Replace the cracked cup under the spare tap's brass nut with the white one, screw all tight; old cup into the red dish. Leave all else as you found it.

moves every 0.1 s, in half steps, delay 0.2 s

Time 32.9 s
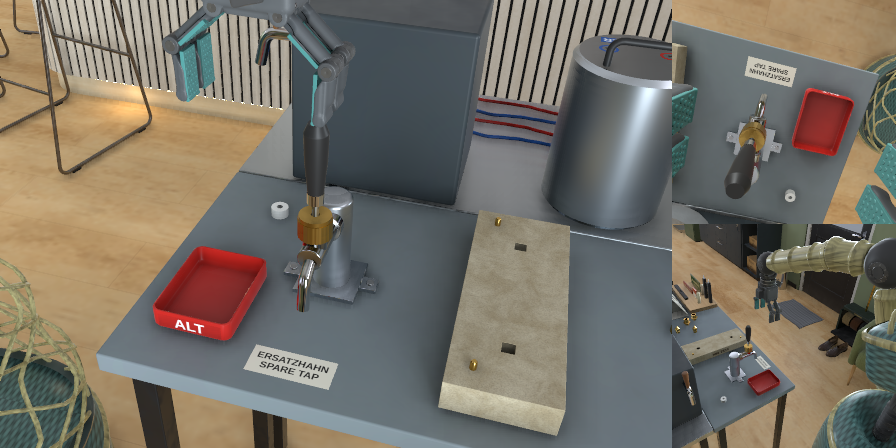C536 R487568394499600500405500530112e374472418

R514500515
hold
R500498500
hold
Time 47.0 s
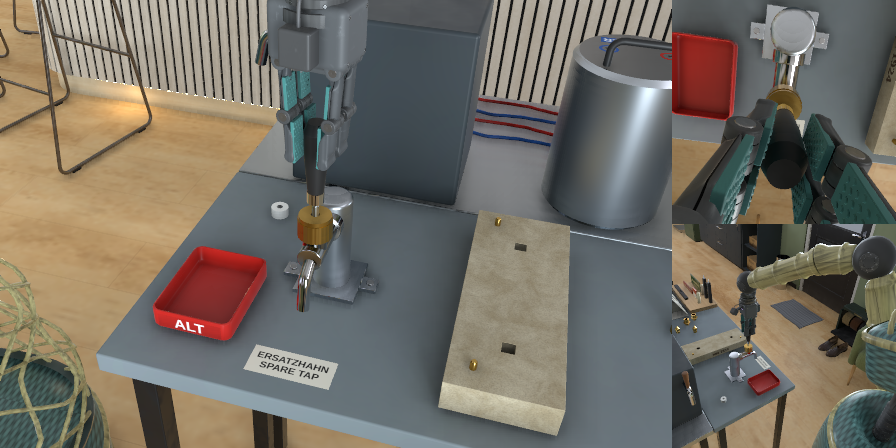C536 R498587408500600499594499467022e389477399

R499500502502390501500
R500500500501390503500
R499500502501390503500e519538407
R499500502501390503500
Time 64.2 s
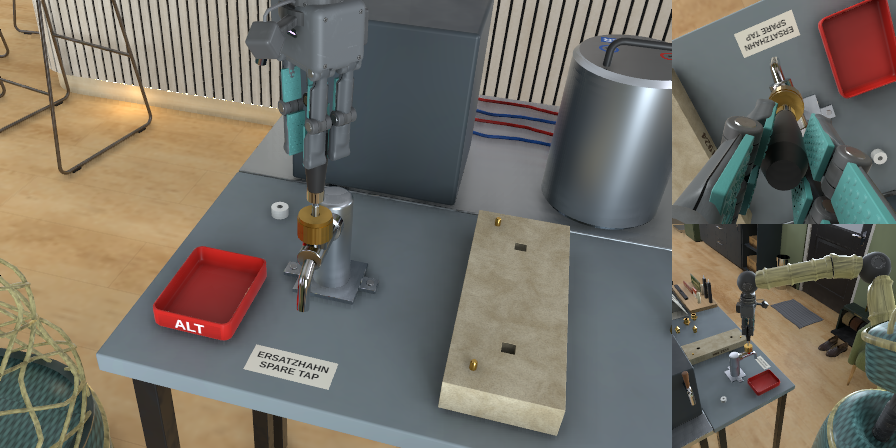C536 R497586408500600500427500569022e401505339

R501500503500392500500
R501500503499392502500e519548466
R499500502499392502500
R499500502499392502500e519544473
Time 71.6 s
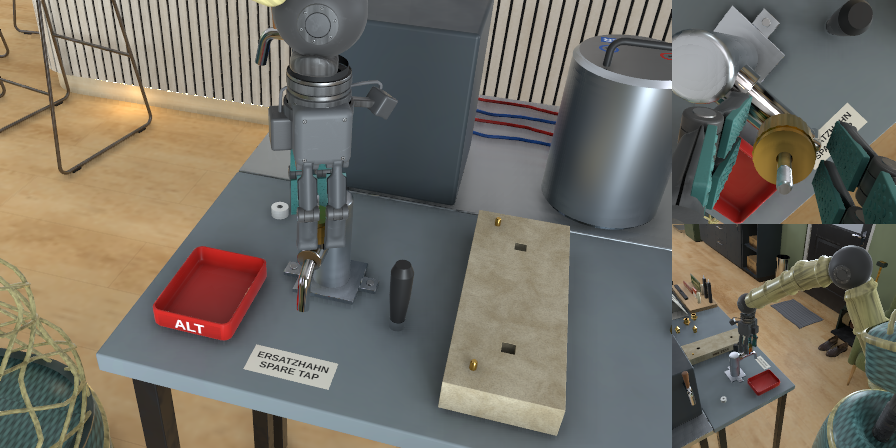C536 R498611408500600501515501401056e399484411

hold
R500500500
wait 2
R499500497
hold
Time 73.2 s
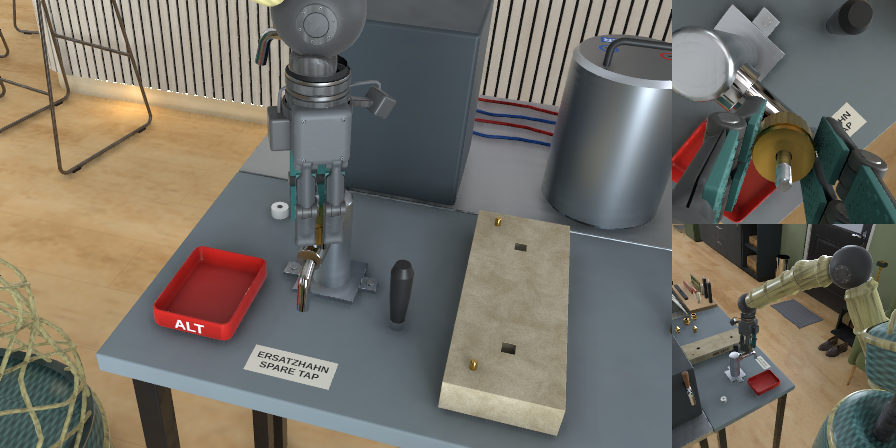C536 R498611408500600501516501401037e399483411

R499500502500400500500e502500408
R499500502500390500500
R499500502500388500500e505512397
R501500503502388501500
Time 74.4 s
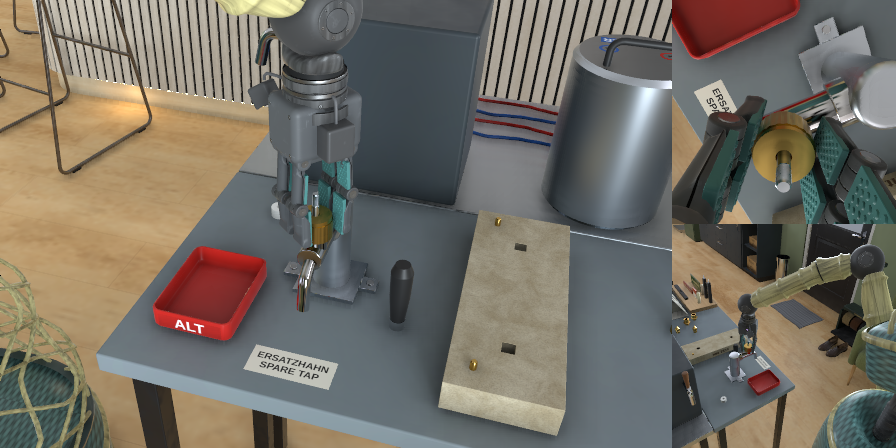C536 R497611408501600499578500562036e403494361

R503500503500388500500
R503500503500390500500e516554438
R503500505500390500500
R503500505502388501500e514554448
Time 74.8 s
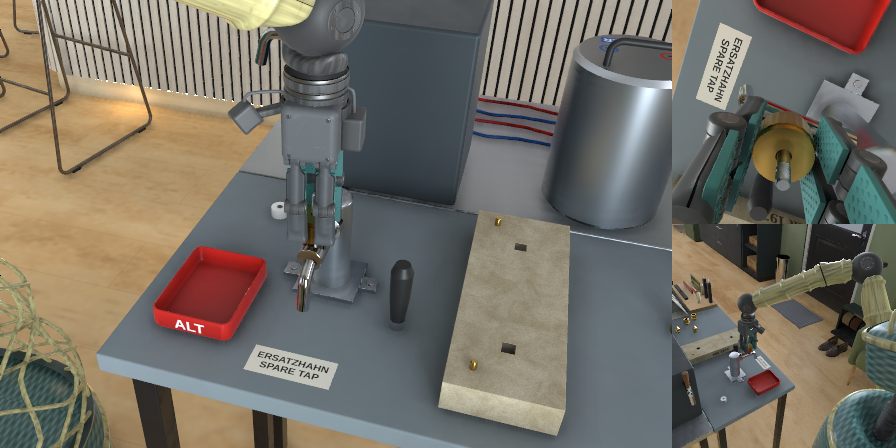C536 R497611408500600499507501600036e406504346

R503500505502388501500
R503498505502390501500e514554456
R503498505502390501500
R503498505502388501500e514550462
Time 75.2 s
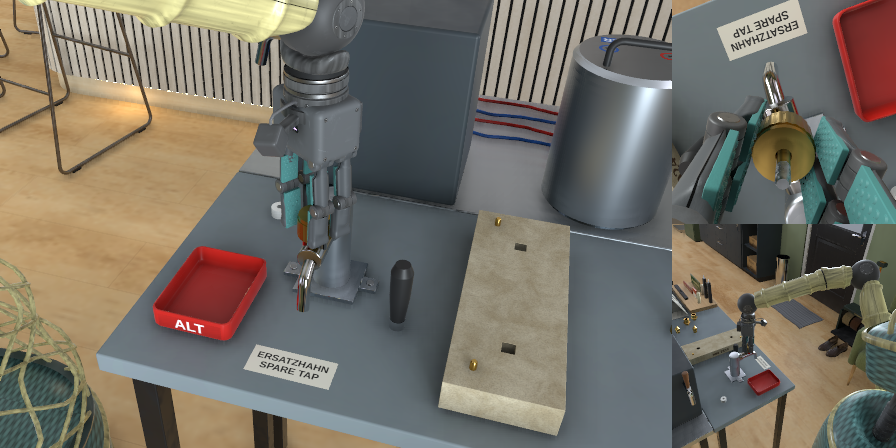C536 R497611408500600499431500573036e409514336

R503498505502388501500
R503498505502390501500e513548471
R503498505500390500500
R503498505500392500500e513544479
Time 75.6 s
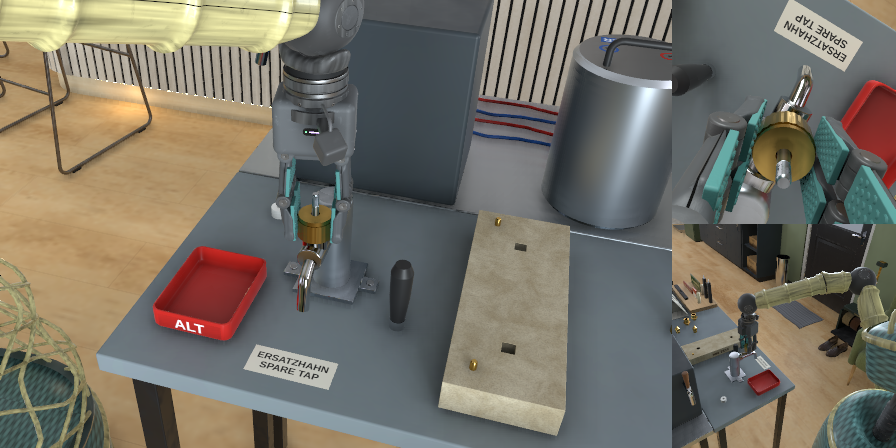C536 R497611408500600499400500498036e411524328

R503498505500394500500
R503498505499394502500e512538483
R503498505499394502500
R503498505499394502500e512536489
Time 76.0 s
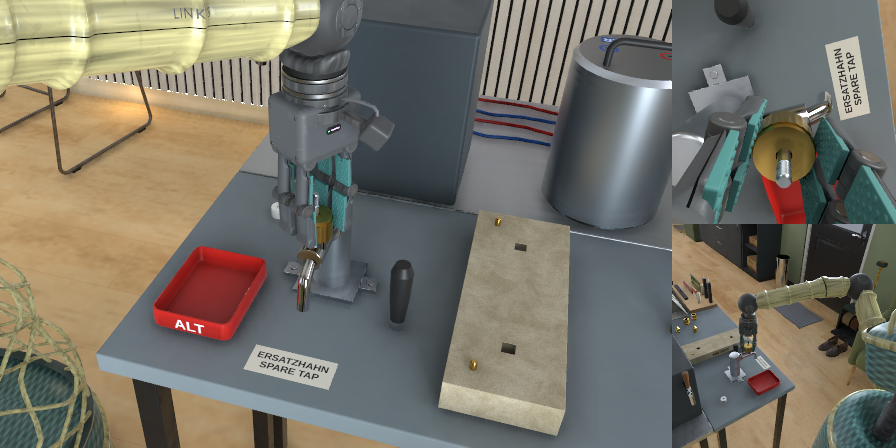C536 R497611408500600500439500421036e414535322

R503498505500394500500
R503498505500394500500e511532491
R503498505498404499500
R503498505498442499500
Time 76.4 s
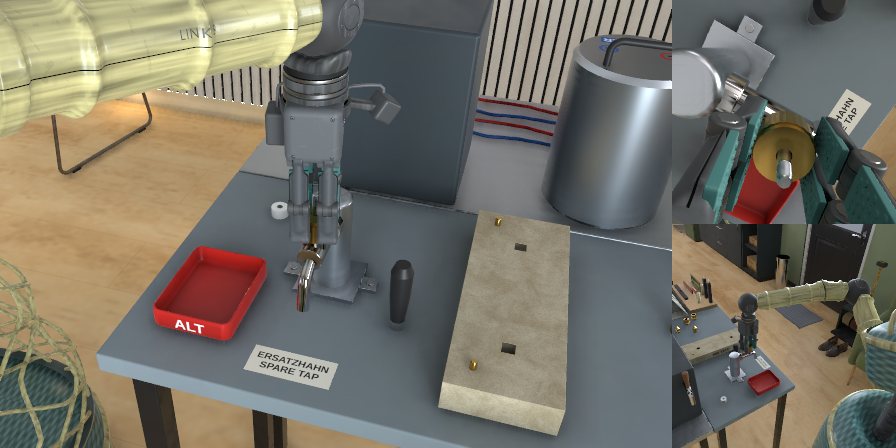C536 R497611408500600500504500400036e415541320

hold
hold
R503498505500500500512
Re504506501
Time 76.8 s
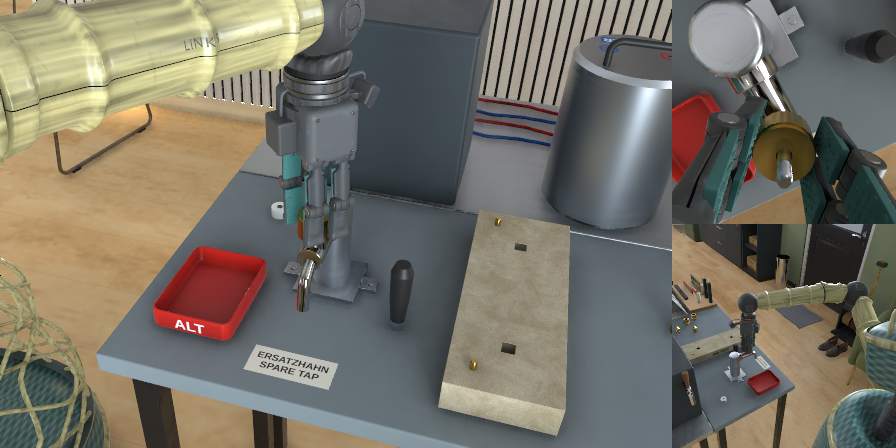C536 R497610408499600500547500412036e416544319

R501500504
hold
hold
R499498502501528498500
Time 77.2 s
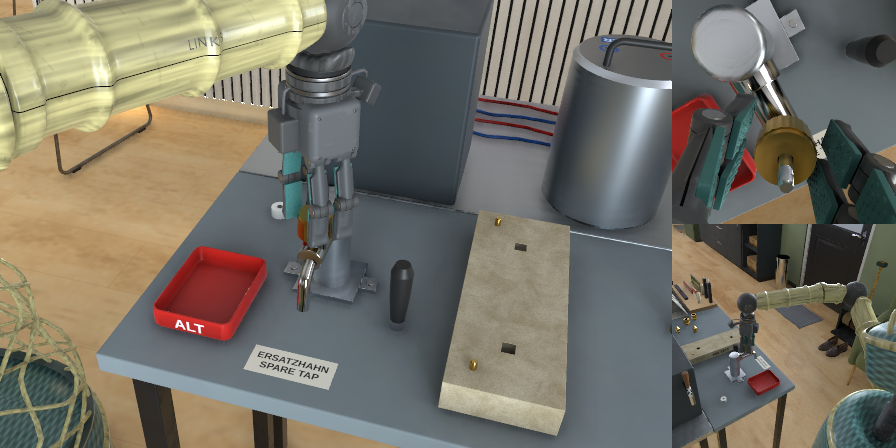C536 R498610408499600500547501412049e417545319

R500498500501570498500e494480506
R500498500500596500500
R499500502502604501500e494470513
R499500502500606500500
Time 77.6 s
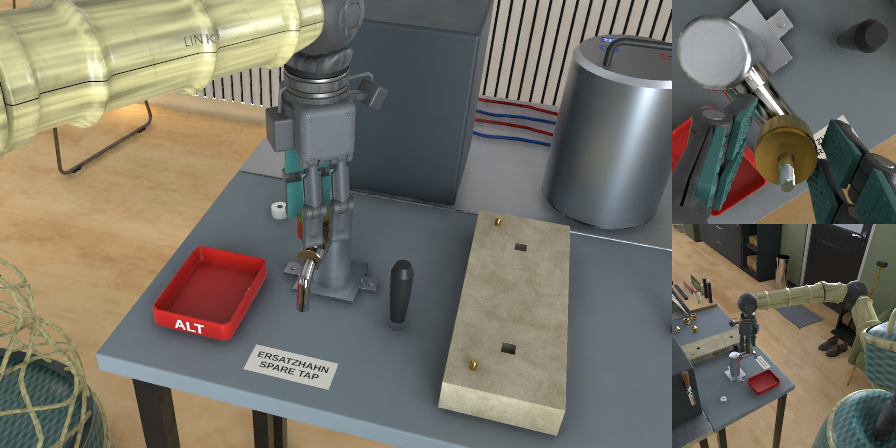C536 R497610408500600500525500403049e416542319

R498500499500606500500e492468512
R500498500501604498500
R500498500503604499500e491466516
R500498500502606501500
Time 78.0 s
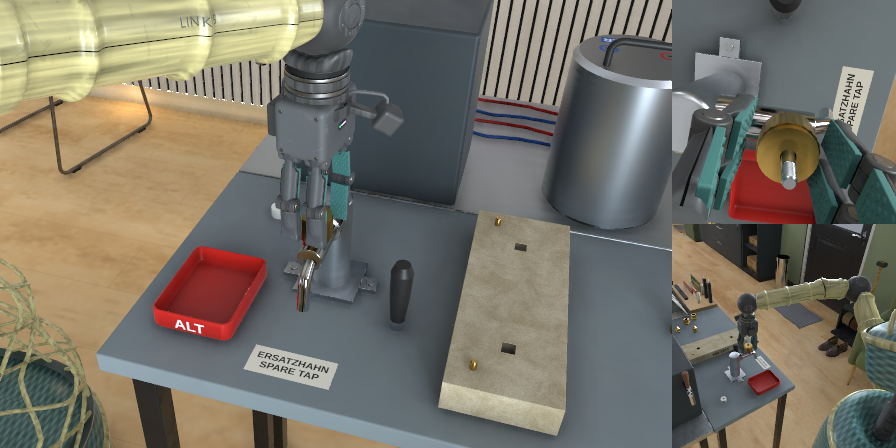C536 R497610408500600500449500414049e414535323

R499498502500608500500e491464522
R499500502500610500500
R500500500500610500500e490460524
R500498500500610500500
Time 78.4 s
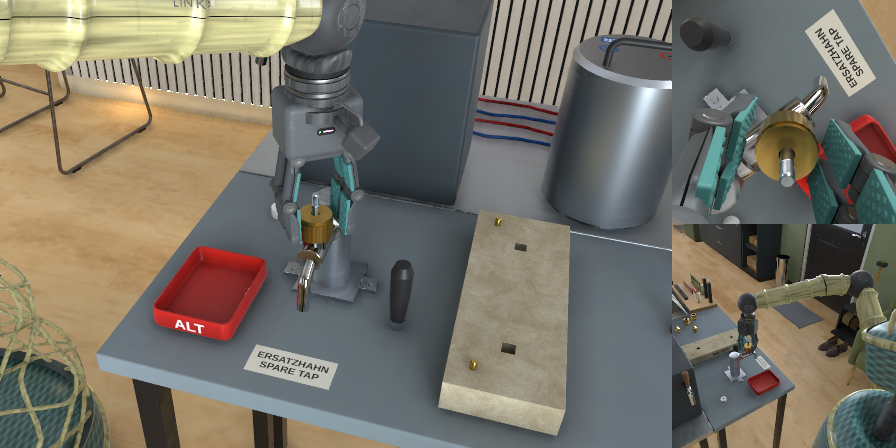C536 R497610408500600500403500476049e412527327

R500498500500610500500e488456532
R499498502501610498500
R500498500501610498500e488454538
R500498500502610501500
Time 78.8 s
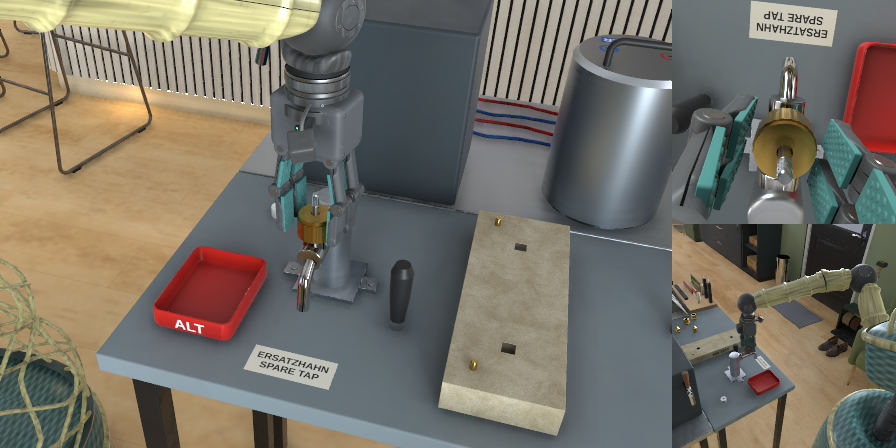C536 R497610408500600500417500555049e410518333

R500500500502610501500e487454546
R500500500500610500500
R499498502500610500500e486452557
R499498502500610500500
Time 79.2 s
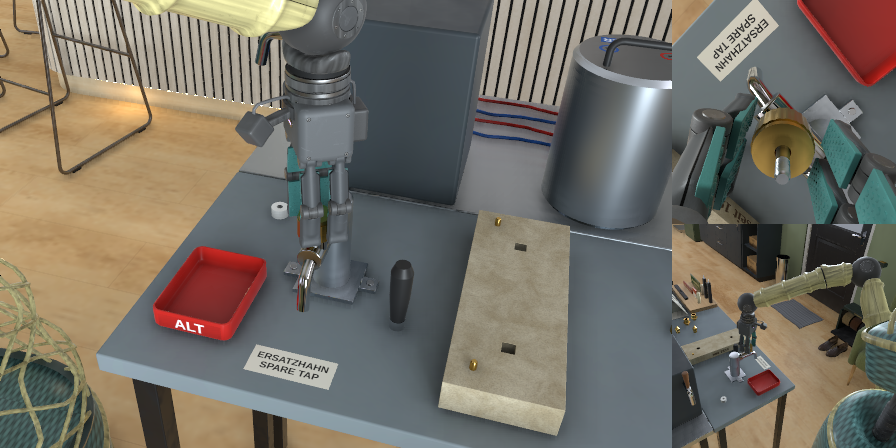C536 R498610408500600500484500599049e407508342

R500500500500610500500e488454565
R500498500500610500500
R500498500500610500500e487458574
R500498500500610500500
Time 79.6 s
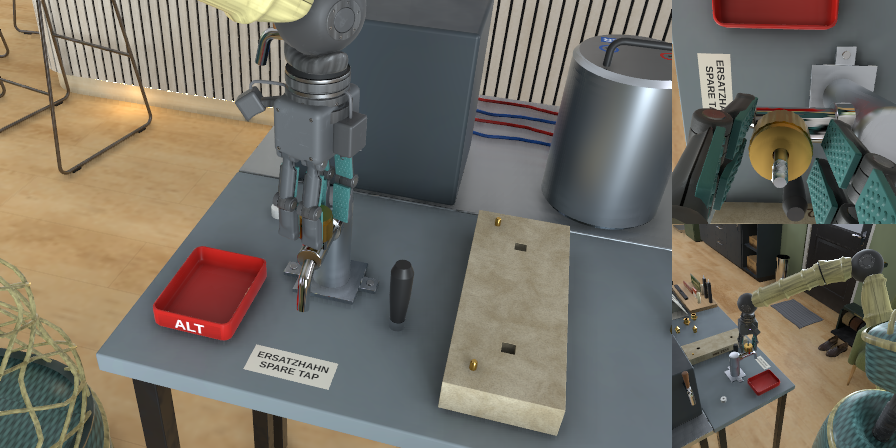C536 R498610408500600500562500579049e404498355

R498500499500610500500e489464582
R499500502500610500500
R500500500500610500500e490472591
R500500500498610499500e492476592
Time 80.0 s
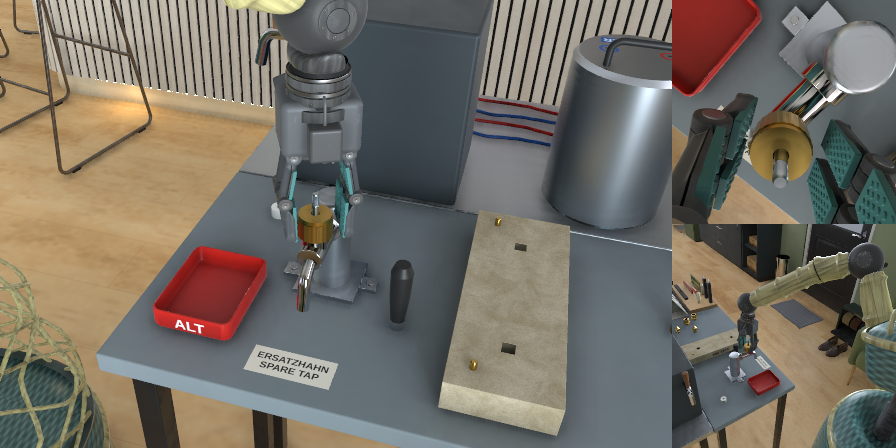C536 R498610408500600500600500507049e401489372

R500498500498610499500
R498498499500610500500
R499498502500610500500e495494597
R500500500500596500500
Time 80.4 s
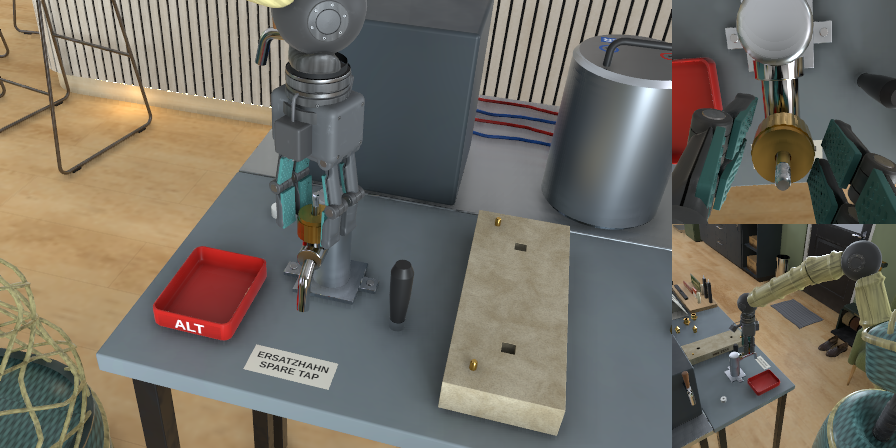C536 R498610408500600500573500431049e399484393

R500500500500556500500
hold
hold
R501500498498498499460
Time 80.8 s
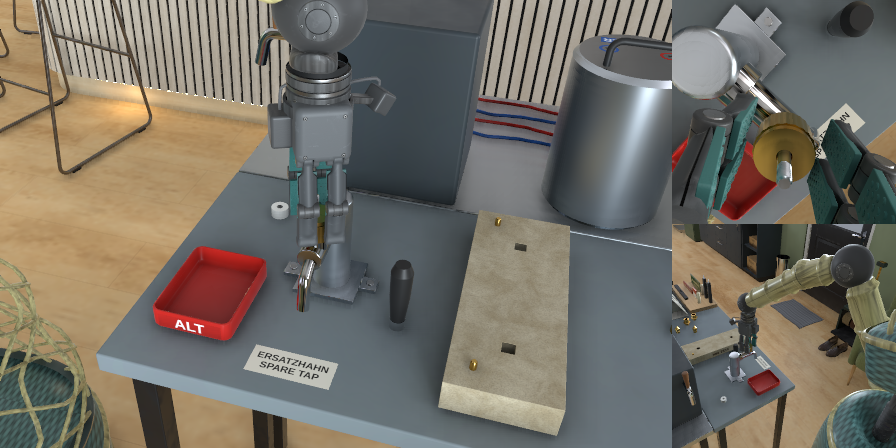C536 R498610408500600501516501401049e399483409

R500500500498498499460
R499500502500500500460
R499500502500500500490
R499500502500486500490
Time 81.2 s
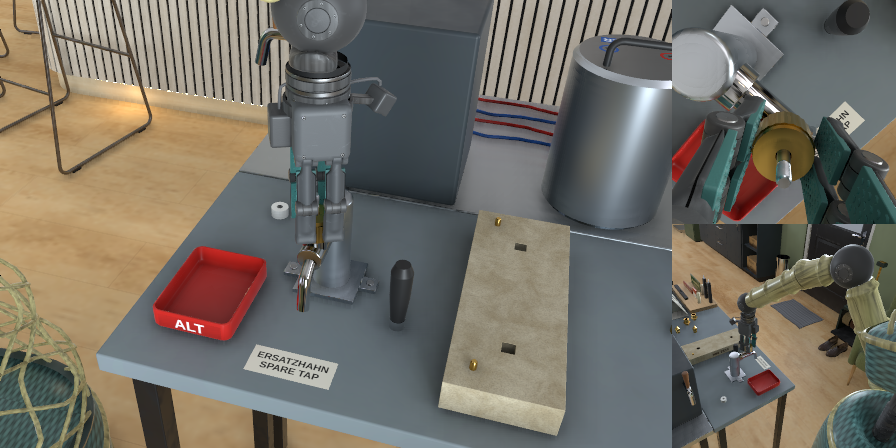C536 R498610408500600500515500401037e399483410

R499500502500444500490e502500442
R499500502500406500500
R499500502502390501500
R499500502502388501500e507512393
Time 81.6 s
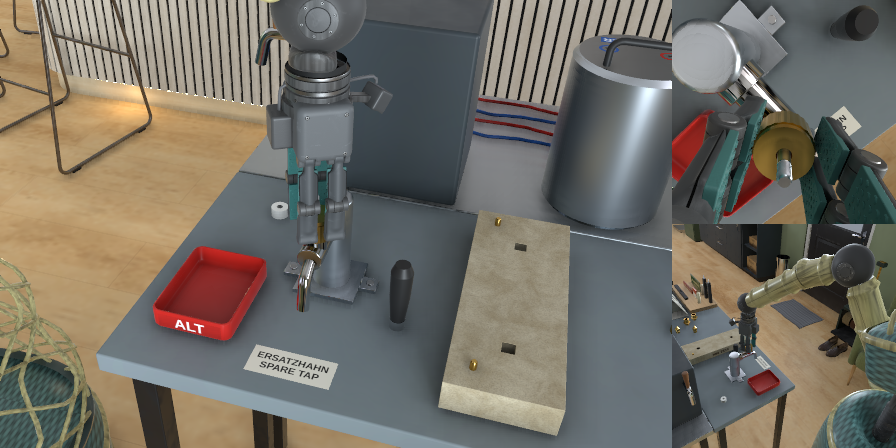C536 R498610408500600499532499405037e399483405

R499500502502390501500
R501500503501390503500e511526392
R501500503501388503500
R501500503503388503500
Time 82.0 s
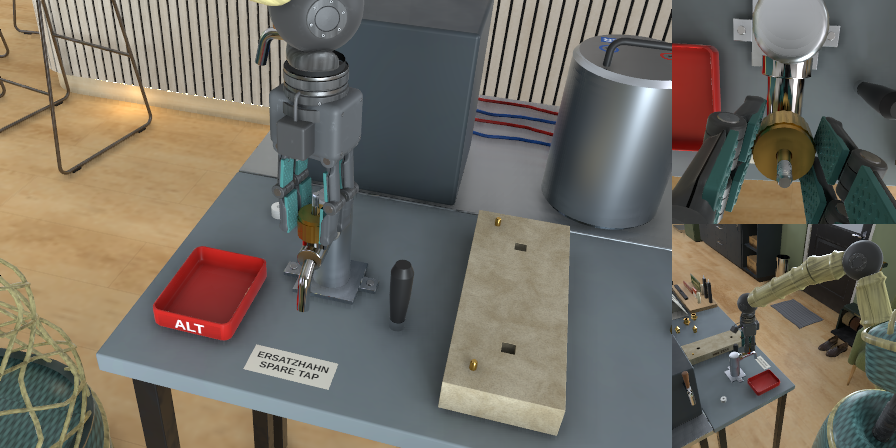C536 R498610408501600499591499459037e399485386

R501500503503390503500e514542404
R501500503501390503500
R501500503501390503500e517550413
R501500503502390501500
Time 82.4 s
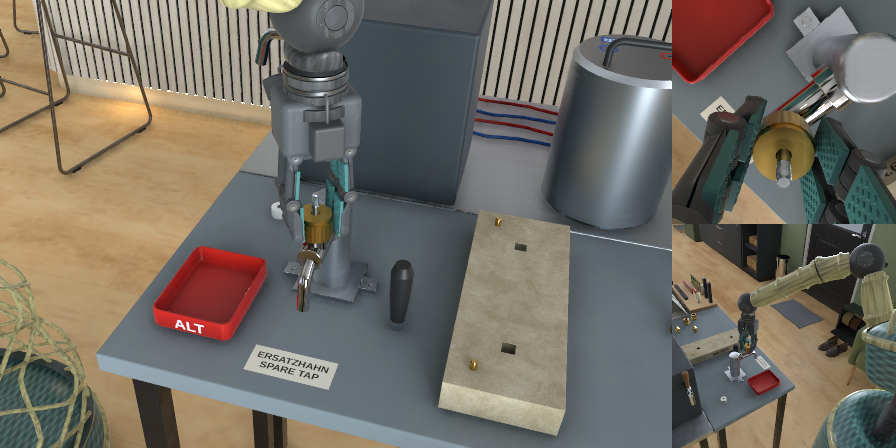C536 R497610408500600499592500540037e402492366

R501500503502390501500e517552426
R501500503500388500500
R503500503500388500500e517556438
R503500503500390500500
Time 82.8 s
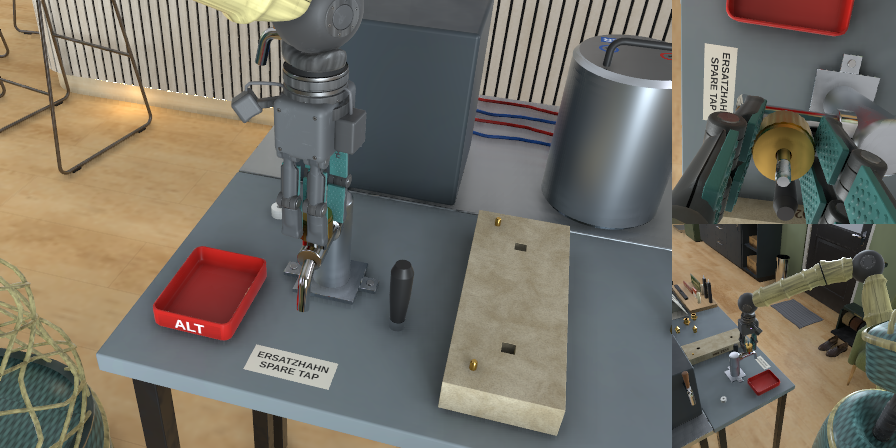C536 R497610408500600500533500594037e405501349

R503500503500390500500e516554450
R503500503500390500500
R503500503500390500500e515550461
R503500503500388500500
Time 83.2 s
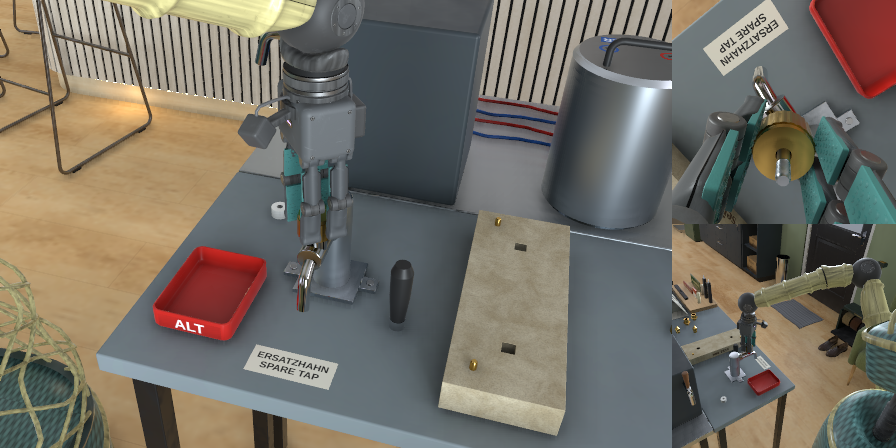C536 R497610408500600500453500588037e408512337

R501500503500388500500e513550464
R501500504500390500500
R501502504500390500500e513546473
R501502504500390500500
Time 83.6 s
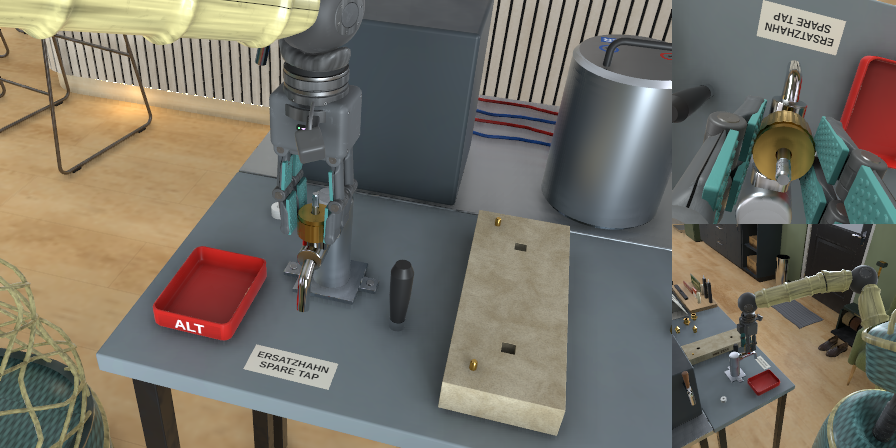C536 R497610408500600500403500525037e410522329

R501502504500392500500e512542476
R501502503500394500500
R501502503499394502500e512540483
R501502504499394502500
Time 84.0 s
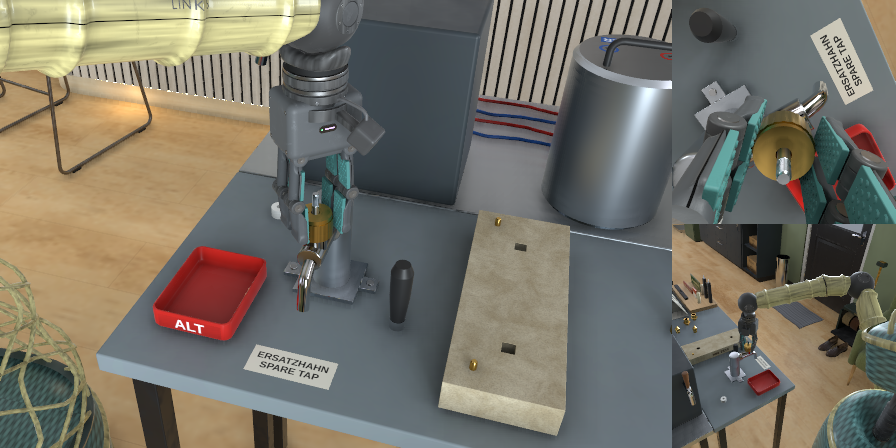C536 R497610408500600500415500447037e413531324

R501502504499394502500e511538487
R501502504499394502500
R501502504497394501500e511534491
R501502504498398499500
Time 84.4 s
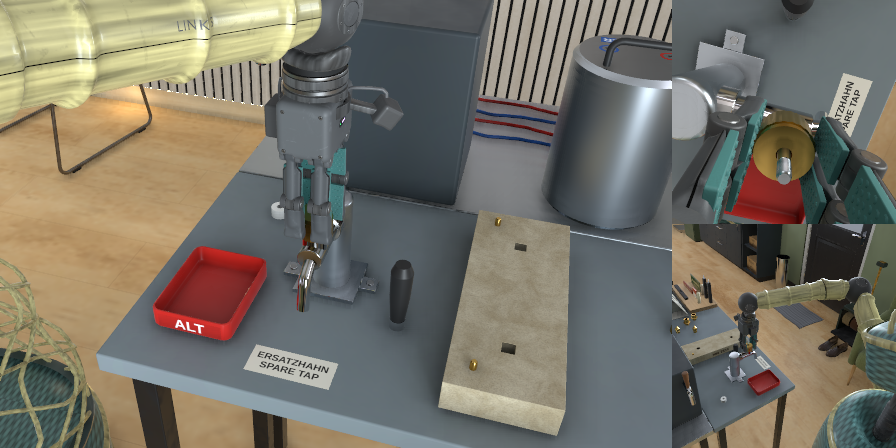C536 R497610408500600500478500402037e415539320

R501502503498430499500
R501502503500470500500
hold
hold
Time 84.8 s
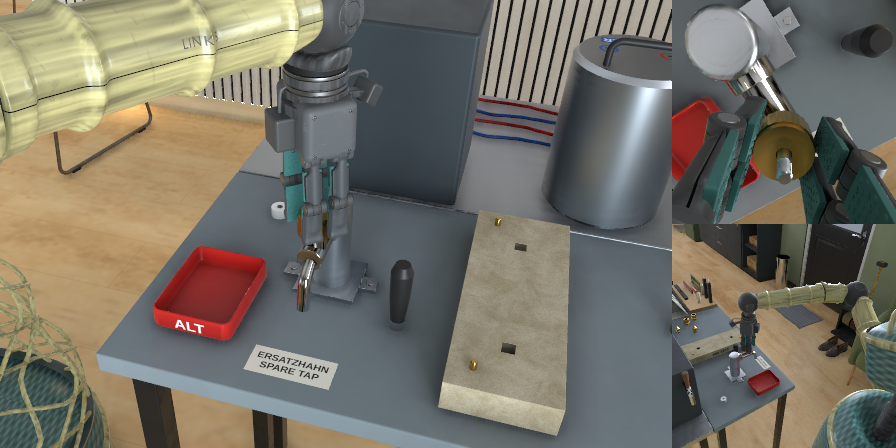C536 R497610408500600500545501411037e416544319

R501502503498502499512
hold
R499502502500500500500
R499500502
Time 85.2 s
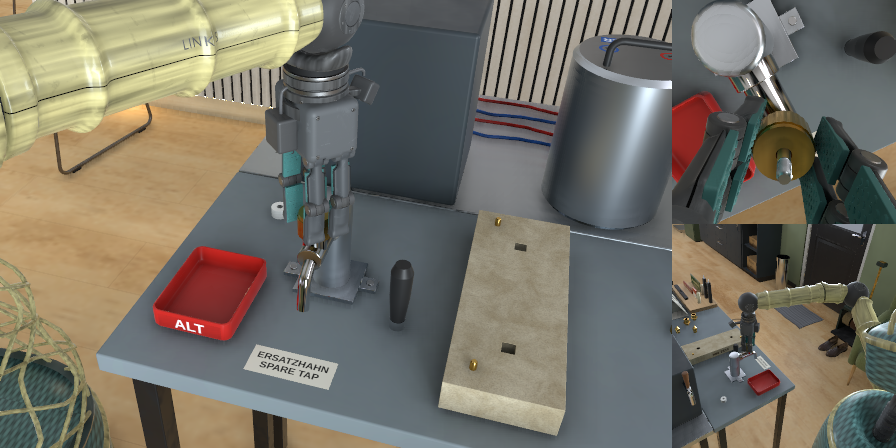C536 R497610408500600500548500412041e416544319

R499500502500504500500
R499500502500536500500e501496503
R500498500500578500500
R500498500502602501500e493474508
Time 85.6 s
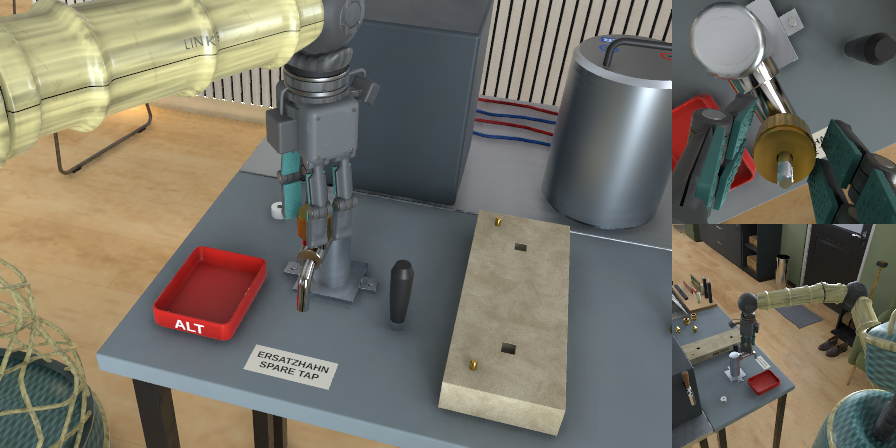C536 R497610408500600500547500412049e416544319

R499498502503606499500
R499500502501606498500e492468512
R499500502500608500500
R500500500500608500500e493466517
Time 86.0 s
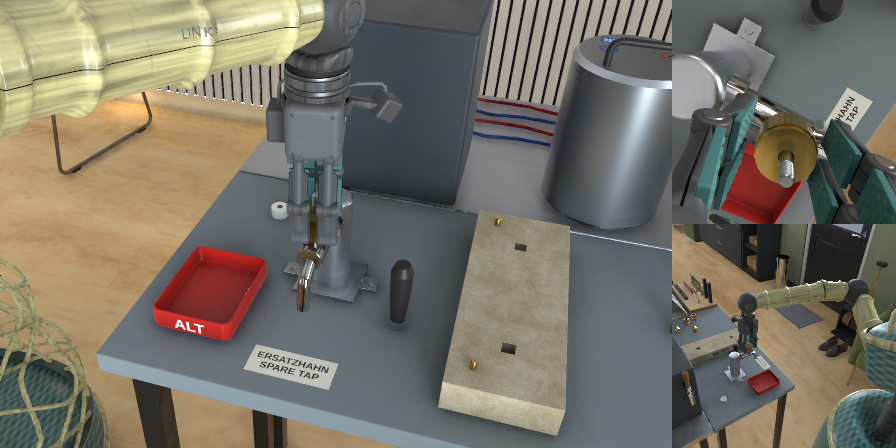C536 R497610408500600501481501402049e415539320

R500498500500606500500
R500498500502606501500e490466518
R499498502502608501500
R500500500500608500500e489462522
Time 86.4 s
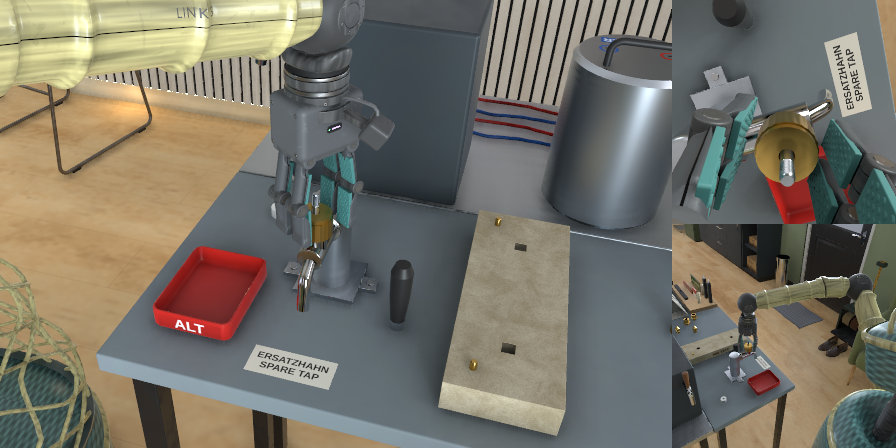C536 R497610408500600500417500445049e413532324

R500498500500606500500
R500500500500606500500e490460526
R499500502501606498500
R499500502501606498500e488458532
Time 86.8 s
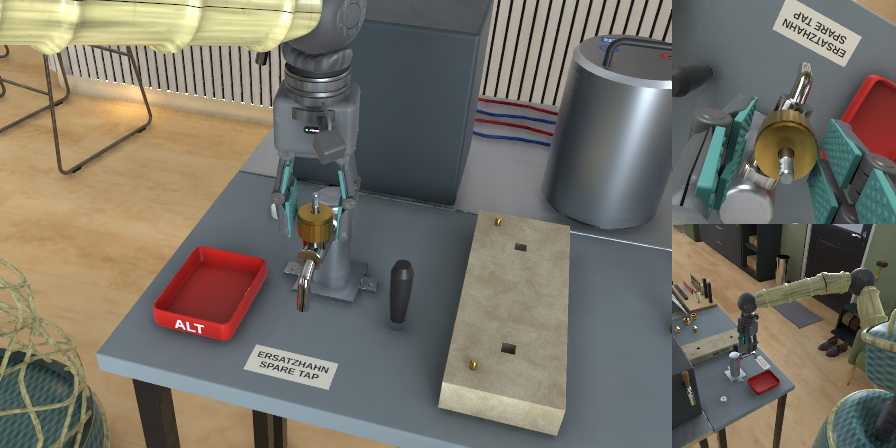C536 R497610408499600500402499522049e411523329

R499498502500606500500
R500498500500608500500e490456539
R500498500500608500500
R498500499500606500500
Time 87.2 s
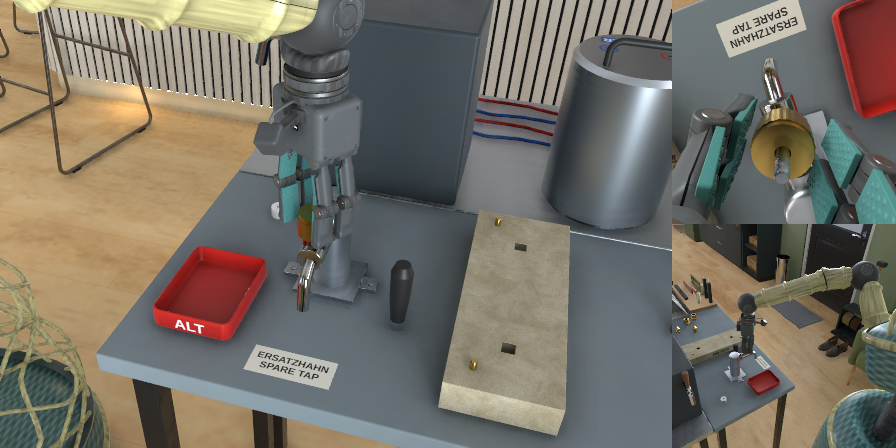C536 R497610408500600500447500585049e408514336

R500500500500606500500e488454553
R499498502500606500500
R500498500500606500500e487456561
R500498500501608498500
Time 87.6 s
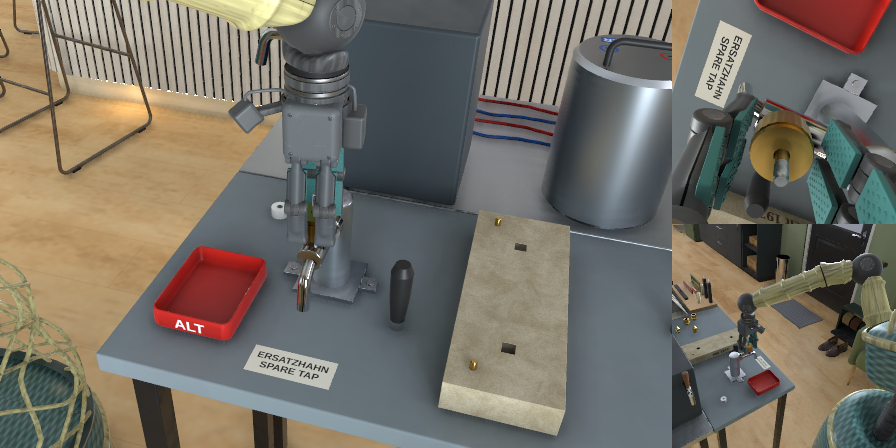C536 R497610408500600500525500597049e406503347

R500500500501608498500e486458569
R499500502500606500500
R500500500500606500500e490464579
R500498500500606500500
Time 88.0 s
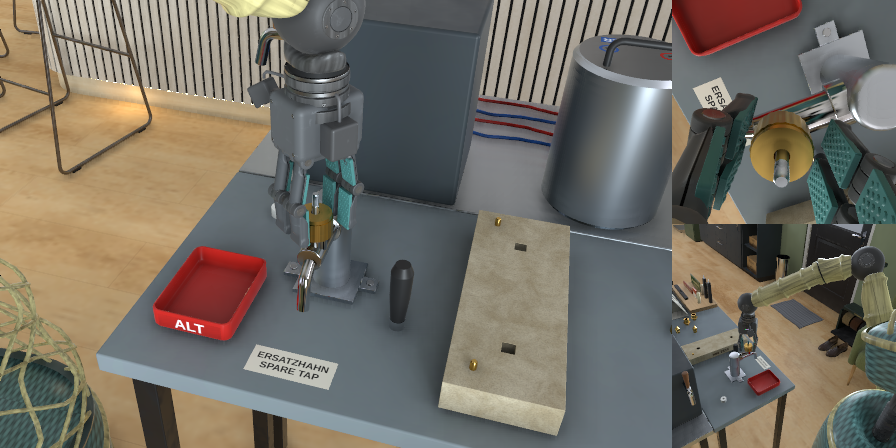C536 R498610408500600500587500549049e403494361

R498498499500606500500e490470585
R499500502500606500500
R499500502500604500500e493480588
R500500500500570500500
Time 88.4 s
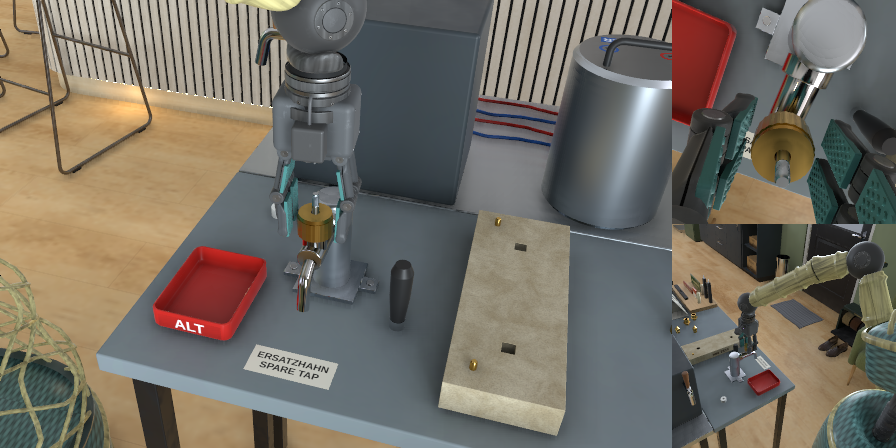C536 R498610408500600500596500472049e400487379

R500498500500528500500
R501500498
R500500500500500500460
R499500502500498500460
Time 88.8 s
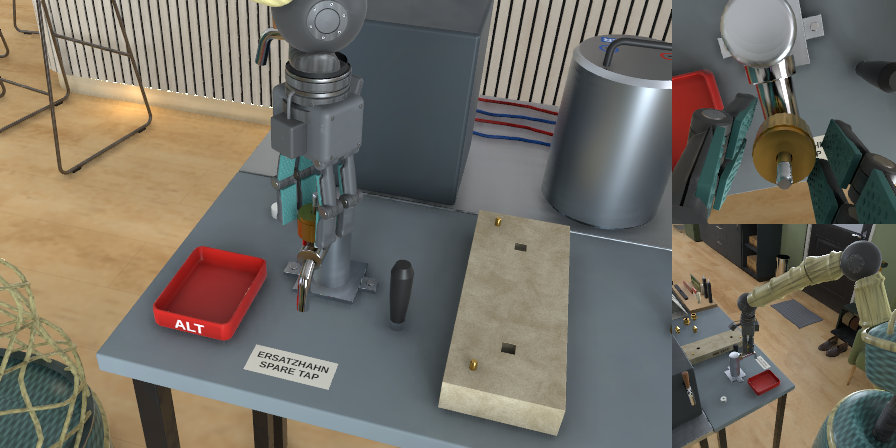C536 R498610408500600500569501428049e399484391

R500500500498498499460
R500500500500500500490
R499500502500498500490
R499500502500464500490
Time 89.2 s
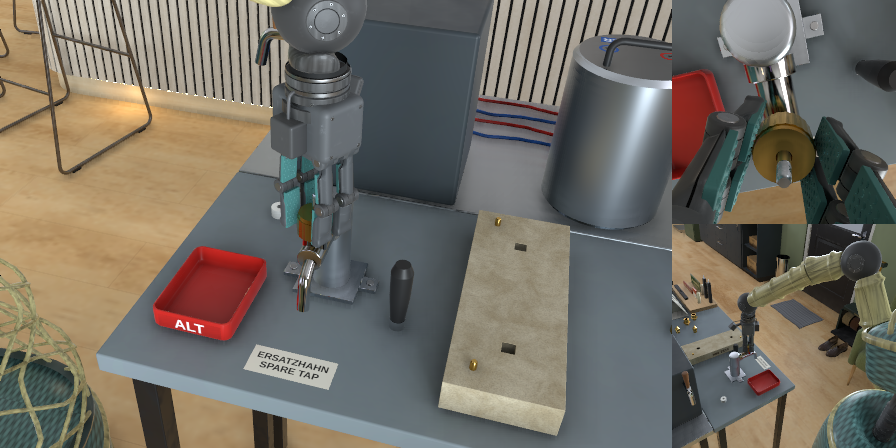C536 R498610408500600500570500428037e399484392

R499500502500420500500e506514428
R499500502500398500500
R499500502502392501500e509528404
R501500503502392501500
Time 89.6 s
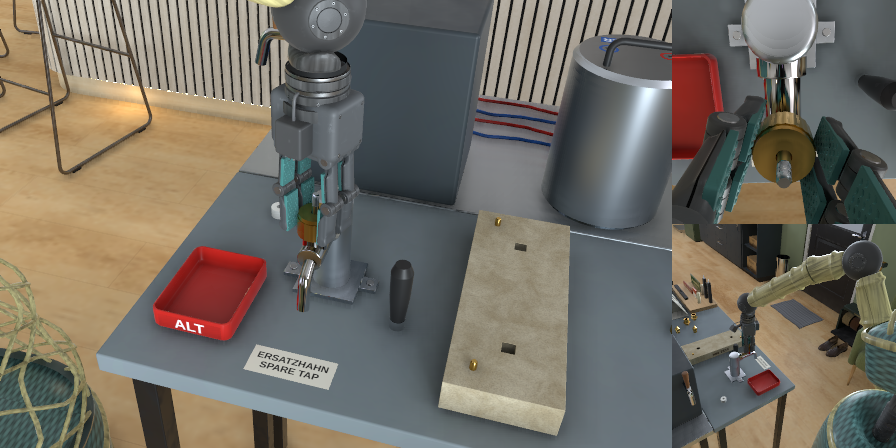C536 R498610408500600500587500450037e400485385

R501500503502392501500e511538405
R501500503502392501500
R501500503502392501500e515546414
R501500503502392501500
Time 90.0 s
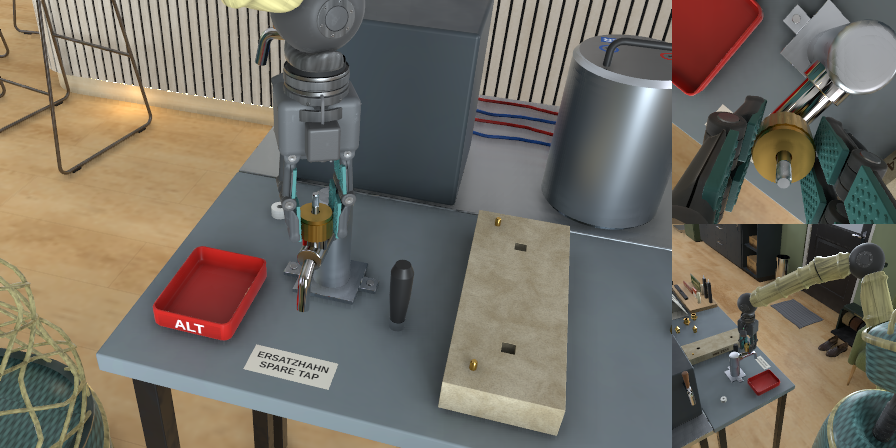C536 R497610408500600499596500527037e402491367

R501500503501392503500e515552425
R501500503499392502500
R501500503500392500500e516552438
R503500503500392500500
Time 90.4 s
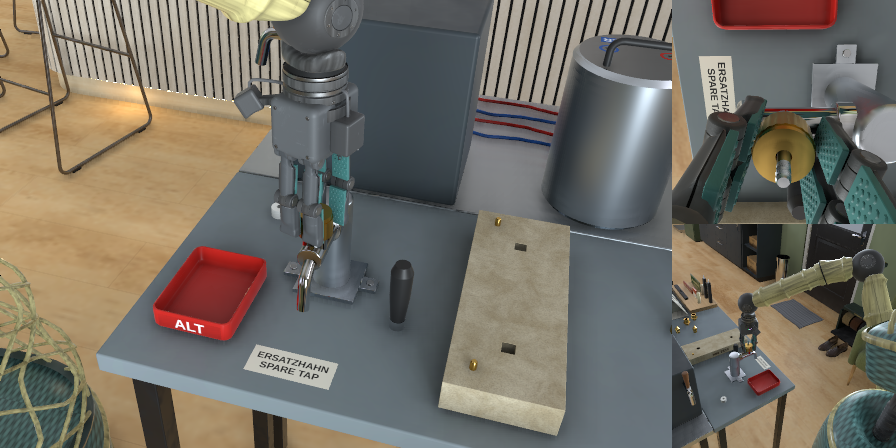C536 R497610408500600500547500588037e404500350

R503500503500392500500e516552449
R503500503500392500500
R503500503500392500500e513550458
R501500503500392500500
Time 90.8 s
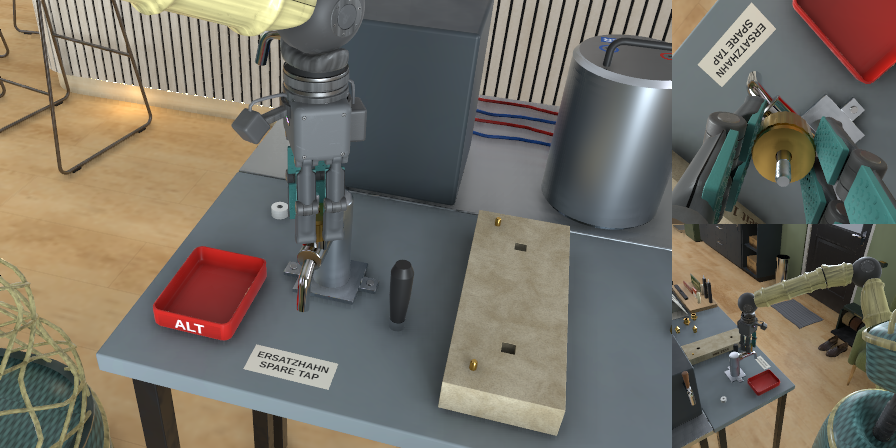C536 R497610408500600500470500595037e407511338

R501500503500392500500e513550464
R501500504500392500500
R501500504500392500500e512546470
R501500504500392500500
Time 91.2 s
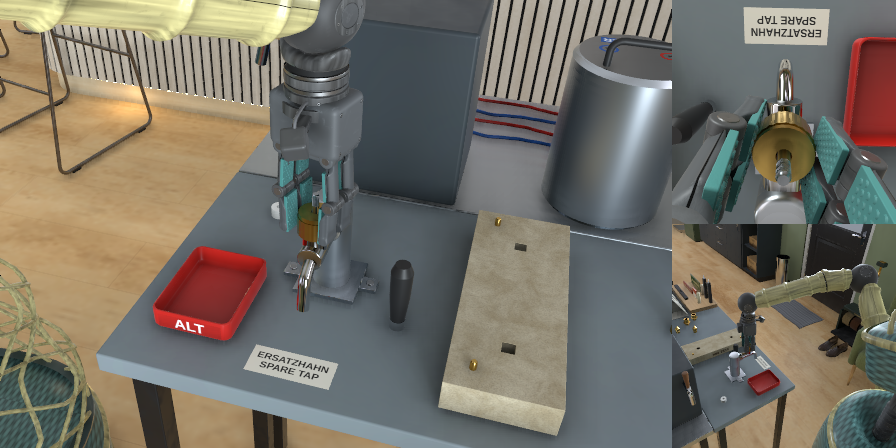C536 R497610408500600500411500545037e410521330

R501500504500392500500e512544475
R501500503502392501500
R501500503502392501500e510542480
R501500503500392500500
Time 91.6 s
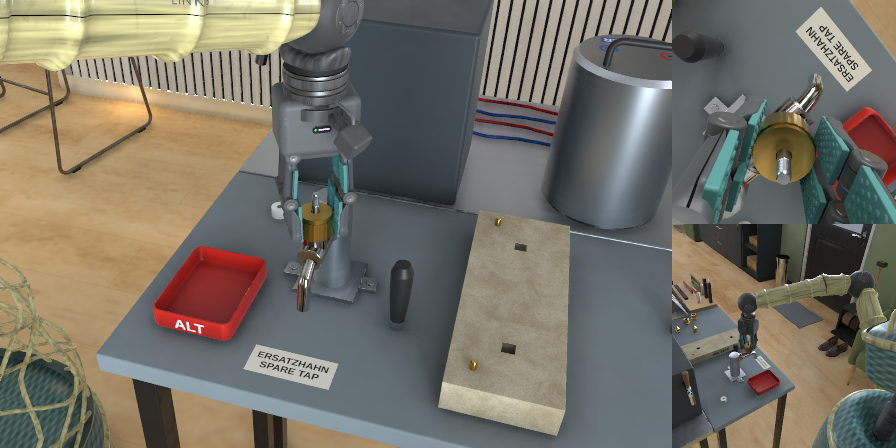C536 R497610408500600499406500467037e412530325

R501500504500392500500e511538485
R501500504500392500500
R501498504497392501500e512534489
R501496504497392501500
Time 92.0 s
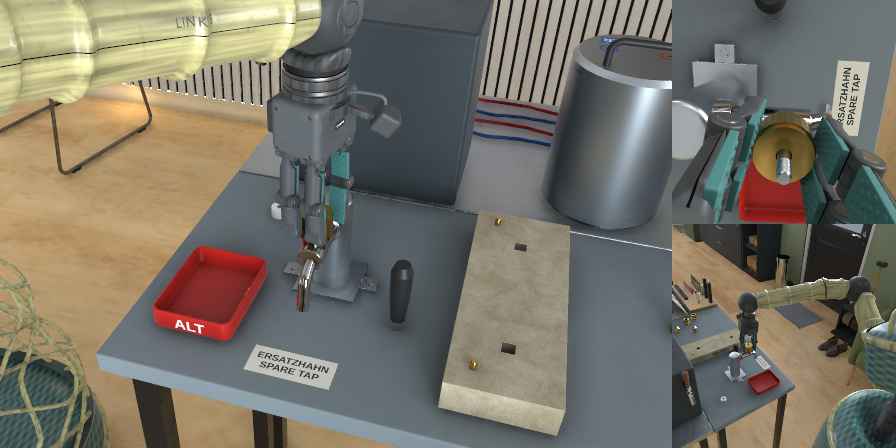C536 R497610408500600500458500409037e414538321

R501496503498394499500e509530492
R499496502500428500500
R499498502500470500500
hold
